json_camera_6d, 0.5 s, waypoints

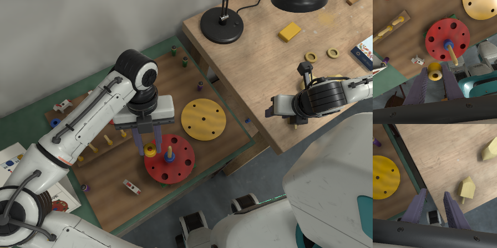R 277 -31 797, -6 9 99, 100 5 5, 42. L -95 63 678, -2 63 78, 99 -12 12, 33. Base. Camera 871, 7 -34 -94
{"right": {"position": [0.277, -0.031, 0.797], "rotation": [0.047, -0.994, 0.094, 0.997, 0.052, 0.051], "gripper": 0.042}, "left": {"position": [-0.095, 0.063, 0.678], "rotation": [-0.168, -0.769, 0.617, 0.986, -0.121, 0.118], "gripper": 0.033}, "base": [0.000, 0.000, 0.000]}

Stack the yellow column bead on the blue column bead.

{"right": {"position": [0.277, -0.031, 0.797], "rotation": [0.050, -0.994, 0.097, 0.997, 0.055, 0.049], "gripper": 0.042}, "left": {"position": [-0.046, 0.048, 0.672], "rotation": [-0.647, -0.568, 0.509, 0.747, -0.606, 0.272], "gripper": 0.023}, "base": [0.000, 0.000, -0.001]}
